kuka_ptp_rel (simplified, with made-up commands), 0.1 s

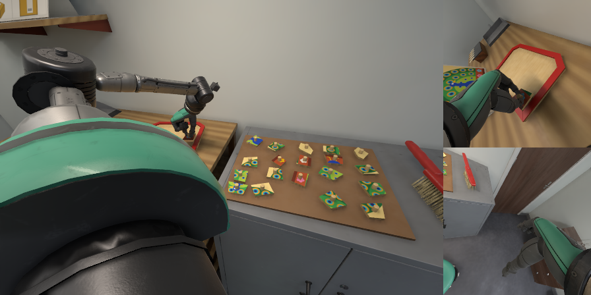R joints 108 96 -58 138 -82 94 -138, 320 -300 1205, 0 0 -100, 100 0 0, 96, tips 15 -12 123, 21 106 124, 4 106 125, -13 107 122, -28 104 102. L joints 45 108 -62 95 67 -84 117, 257 698 962, 0 1 -100, 50 -87 -1, 0, tips 15 -37 125, 16 -60 125, 7 -44 67, -10 -41 59, -21 -40 54. Torso joints 287. Base. Head 60 35. Camera 80 77 1357, 36 71 -60, 86 -50 -7

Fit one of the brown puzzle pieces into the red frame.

L: PTP_REL {A1 -0.01, A2 0.57, A3 -0.45, A4 0.07, A5 0.50, A6 0.68, A7 -0.92}
L: GRIP(0.4)
